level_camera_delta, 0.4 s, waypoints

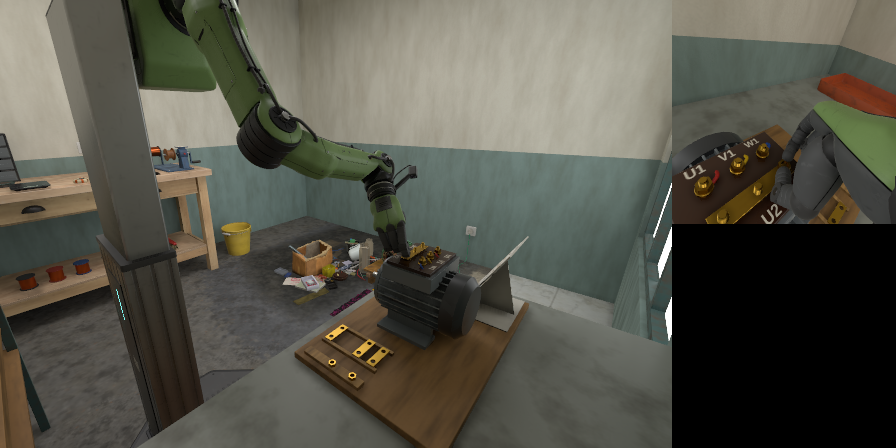R 149 278 601, 33 93 -17, -21 -10 -97, 2, tips 17 34 106, 18 58 108, 7 45 63, -10 43 56. Base. Camera 469, 0 32 95, 100 1 0

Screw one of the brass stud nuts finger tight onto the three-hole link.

R500500499499514497498t500504498i501494498m500500500r500499501 B500500500
